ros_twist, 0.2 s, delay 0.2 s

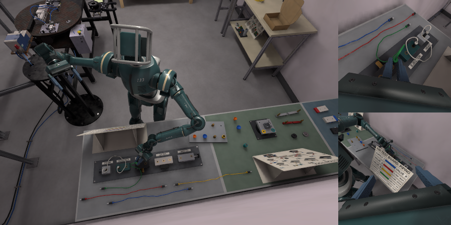R 331 -262 1361, 35 74 -58, 93 -19 32, 110. L 532 187 967, 65 -29 -70, -41 -91 -1, 12. Base. Camera 690 444 2099, -46 -15 -88, -36 93 3

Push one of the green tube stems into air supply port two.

right_twist: {linear: {x: 0.000, y: 0.000, z: 0.000}, angular: {x: 0.00, y: 0.00, z: 0.00}}
right_gripper: {position: 0.110}
left_twist: {linear: {x: -0.002, y: 0.001, z: -0.018}, angular: {x: 0.00, y: 0.00, z: 0.00}}
left_gripper: {position: 0.000}
cmd_vel: {linear: {x: 0.000, y: 0.000}, angular: {z: 0.00}}
